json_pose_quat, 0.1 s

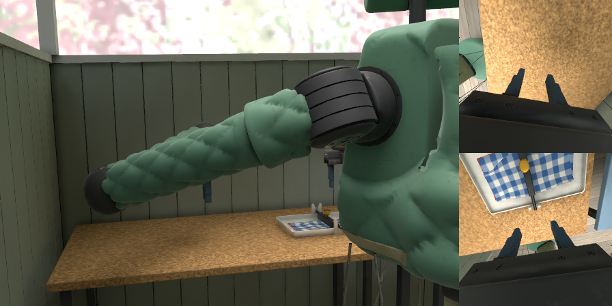R 539 -347 191, 0 0 -100, -44 -90 0, 60. L 758 72 172, 0 0 -100, 90 -45 0, 44. Base. Camera -473 897 510, 79 -59 -13, -60 -80 -3
{"right": {"position": [0.539, -0.347, 0.191], "rotation": [0.000, 0.974, -0.226, 0.000], "gripper": 0.060}, "left": {"position": [0.758, 0.072, 0.172], "rotation": [0.000, 0.850, 0.526, -0.002], "gripper": 0.044}, "base": [0.000, 0.000, 0.000]}

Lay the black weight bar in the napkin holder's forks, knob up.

{"done": true}
